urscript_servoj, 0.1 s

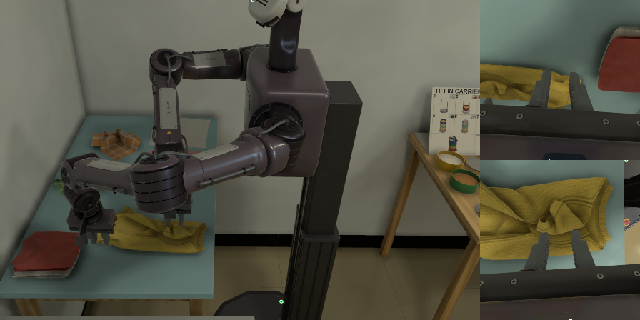R joints 94 -11 -118 92 -73 6 106, 341 44 946, -1 -21 -98, -100 7 0, 29. L joints 99 40 -118 89 -57 17 47, 527 173 996, -2 -26 -97, 100 -6 0, 24. Torso joints 850. Base. Camera 205 1037 1868, -4 -82 -57, -100 2 4
servoj([1.6420, -0.2006, -2.0609, 1.6033, -1.2736, 0.1074, 1.8538]) # right
rq_move(187) # right
servoj([1.7197, 0.7025, -2.0527, 1.5502, -0.9958, 0.2995, 0.8196]) # left
rq_move(199) # left
set_torso([0.850])
set_base([0.000, 0.000, 0.0000])

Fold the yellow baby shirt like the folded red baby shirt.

servoj([1.7042, -0.0071, -2.0654, 1.7680, -1.1776, 0.0645, 1.8150]) # right
servoj([1.7230, 0.6992, -2.0506, 1.5515, -1.0000, 0.2999, 0.8240]) # left
set_torso([0.848])
